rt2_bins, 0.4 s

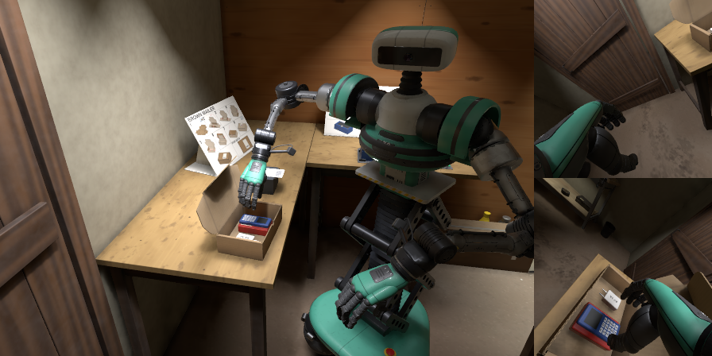R 431 -265 927, 8 -5 -100, 82 57 3, 64, tips 15 7 124, 21 86 125, 4 86 125, -13 86 122, -27 87 109. L 556 283 951, 8 -4 -100, -85 52 -9, 59, tips 15 -10 124, 21 -84 125, 4 -84 125, -13 -84 122, -28 -86 109. Base. Camera 1051 601 1572, -54 -70 -46, -79 62 -1

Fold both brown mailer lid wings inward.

0 128 128 128 128 128 128 88 128 128 128 128 128 128 128 128 128 128 128 128 128 128 128 128 128 128 128 128 128 98 128 128 128 128 128 128 128 128 128 128 128 128 128 128 128 130 133 123
